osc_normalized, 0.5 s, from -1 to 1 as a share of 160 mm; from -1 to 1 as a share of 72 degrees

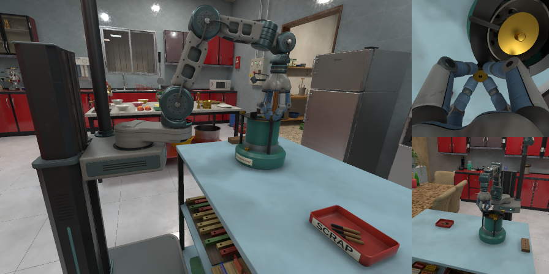R 585 -129 236, 0 0 -100, 98 -21 0, 20, tips 0 -19 156, 19 0 157, 0 19 156, -19 0 157. Base. Camera 72 -758 374, 33 90 -29, 94 -34 2

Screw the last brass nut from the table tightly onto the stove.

[0.001, 0.002, -0.001, 0.002, 0.001, -0.818, 0.94, 0.000, 0.000, 0.000, 0.000, 0.000, 0.000, 0.000, 0.000, 0.000, 0.000, 0.000, 0.000, 0.000, 0.000, 0.000]
